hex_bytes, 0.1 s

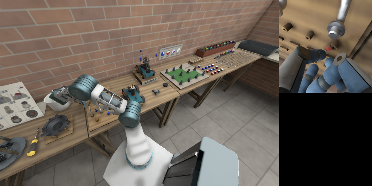R -465 651 544, 5 85 52, -100 0 10, 4, tips 0 -12 158, -23 0 98, 0 12 158, -35 0 158. Base. Head -54 46. Camera 1559, 0 72 69, 100 0 0

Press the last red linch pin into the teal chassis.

7EB8108127F190E80DF82800800800800800800800800800800800800800800800800800
